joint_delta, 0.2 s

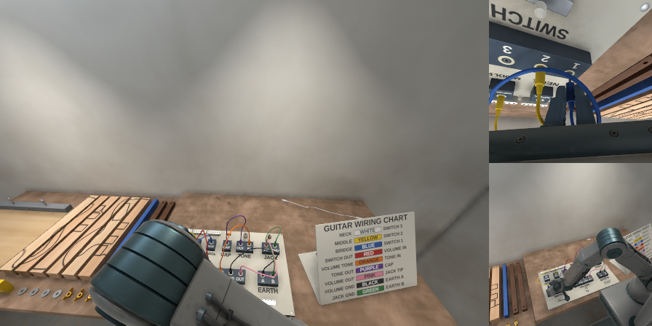R joints -81 41 -13 116 -106 19 146, 332 495 75, 56 31 -77, -49 87 -1, 11. Torso joints 585. Base. Camera 13 155 769, 85 5 -53, 6 -100 0

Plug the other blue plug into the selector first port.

R509509509499477507522490 B500500500
